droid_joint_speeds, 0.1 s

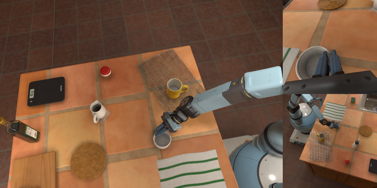R joints -71 24 0 121 -69 -30 -138, 276 671 43, -25 76 -60, 95 31 0, 11. Camera -14 737 1090, 45 -2 -89, -16 -98 -6

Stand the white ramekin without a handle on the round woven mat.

[0.00, 0.00, 0.00, 0.00, 0.00, 0.00, 0.00, 0.99]
